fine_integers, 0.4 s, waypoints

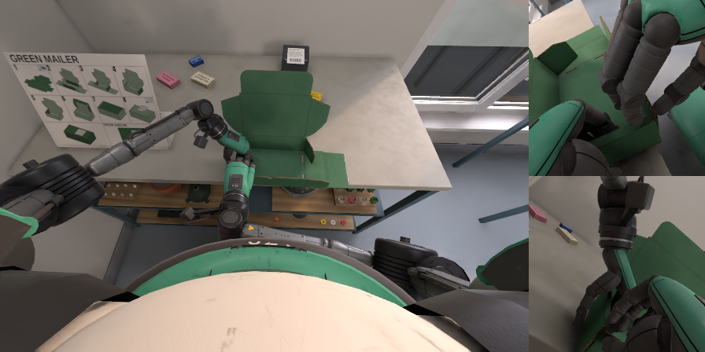R 364 94 856, 52 1 -86, 86 1 52, 14, tips 15 33 124, 21 63 125, 4 61 125, -12 56 122, -28 58 110. L 421 106 802, -23 10 -97, -3 99 11, 19, tips 15 -30 124, 21 -64 125, 4 -63 126, -12 -64 122, -28 -66 109. Base. Head 2 60. Camera 78 0 1385, 47 2 -88, 4 -100 0
36412,9449,85619,19103,19289,5459,1422,1488,3288,12386,2083,6338,12527,393,6083,12506,-1246,5648,12179,-2778,5826,10951,42100,10641,80215,665,-29021,-1584,1860,1475,-3004,12442,2101,-6377,12524,374,-6349,12557,-1243,-6413,12172,-2754,-6633,10949,0,0,0,371,10474

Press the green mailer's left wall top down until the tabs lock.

35633,9028,86963,19040,19483,5229,2272,1487,2843,12380,2101,6449,12496,392,6479,12505,-1247,6558,12179,-2779,6731,10952,42039,10308,80854,674,-28961,-1637,2669,1471,-2567,12427,2115,-6781,12490,350,-6714,12551,-1243,-6833,12211,-2749,-7063,10948,-1,9,4,365,10455
